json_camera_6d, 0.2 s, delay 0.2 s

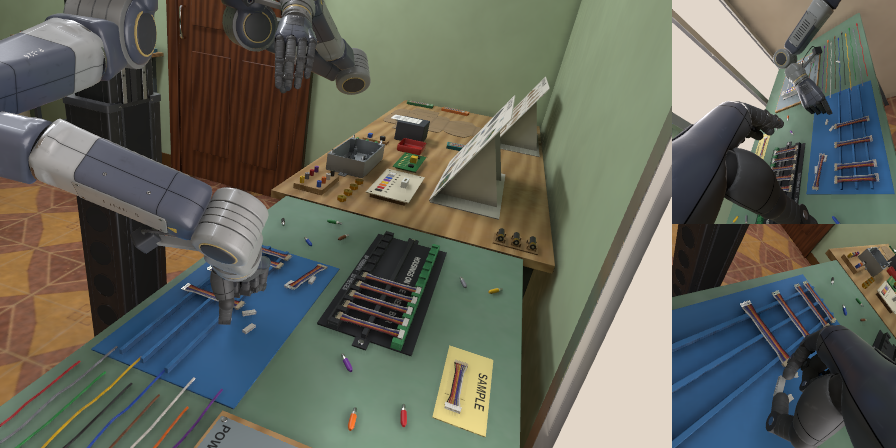R -161 132 712, -12 88 46, -6 -46 88, 8, tips 18 30 107, 18 62 108, 7 44 64, -10 43 57, -22 42 52. L -102 -268 908, -11 98 19, -9 -20 97, 96, tips 15 12 123, 21 -106 124, 4 -106 125, -13 -107 122, -28 -104 102. Base. Camera 490, 12 -89 -44
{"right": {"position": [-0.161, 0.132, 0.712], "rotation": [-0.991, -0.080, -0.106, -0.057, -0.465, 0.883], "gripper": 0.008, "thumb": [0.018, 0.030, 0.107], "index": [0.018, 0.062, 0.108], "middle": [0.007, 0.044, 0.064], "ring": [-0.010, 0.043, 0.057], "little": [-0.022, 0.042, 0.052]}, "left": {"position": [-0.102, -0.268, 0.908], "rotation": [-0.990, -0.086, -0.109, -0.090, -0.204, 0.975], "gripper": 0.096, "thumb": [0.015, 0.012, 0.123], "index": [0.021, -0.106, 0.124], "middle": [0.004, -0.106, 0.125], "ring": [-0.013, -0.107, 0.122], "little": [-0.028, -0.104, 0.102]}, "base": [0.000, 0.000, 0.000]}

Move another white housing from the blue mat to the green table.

{"right": {"position": [-0.087, 0.147, 0.706], "rotation": [-0.724, 0.225, -0.652, -0.677, -0.414, 0.609], "gripper": 0.000, "thumb": [0.018, 0.034, 0.104], "index": [0.019, 0.057, 0.105], "middle": [0.007, 0.045, 0.064], "ring": [-0.010, 0.043, 0.057], "little": [-0.022, 0.042, 0.052]}, "left": {"position": [-0.101, -0.267, 0.908], "rotation": [-0.990, -0.087, -0.109, -0.090, -0.203, 0.975], "gripper": 0.096, "thumb": [0.015, 0.012, 0.123], "index": [0.021, -0.106, 0.124], "middle": [0.004, -0.106, 0.125], "ring": [-0.013, -0.107, 0.122], "little": [-0.028, -0.104, 0.102]}, "base": [0.000, 0.000, 0.000]}
